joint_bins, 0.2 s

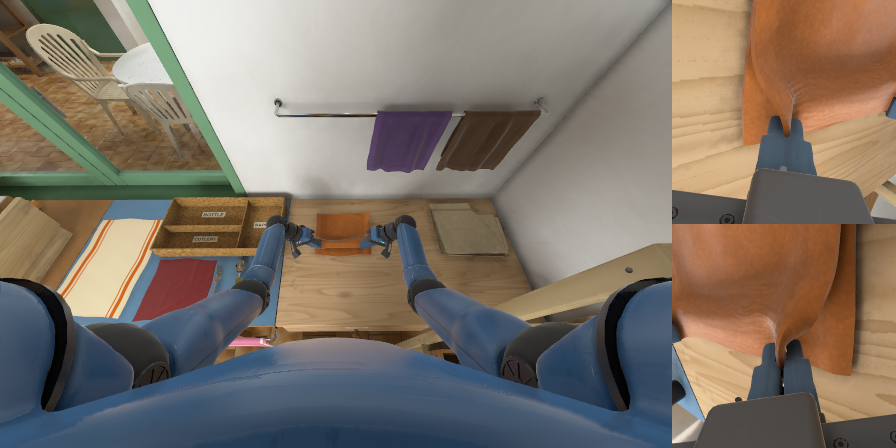R joints 4 21 52 38 -76 -17, 546 -118 845, 5 59 -80, 4 -80 -59, 7. L joints 0 21 52 39 -73 -13, 546 79 846, 6 -60 -80, -5 -80 59, 3. Torso joints 817. Base. Head 0 58. Camera 99 0 1729, 53 0 -85, 0 -100 0

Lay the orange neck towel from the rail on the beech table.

128 127 123 127 129 126 13 127 128 123 128 129 129 0 128 128 128 128 128 128
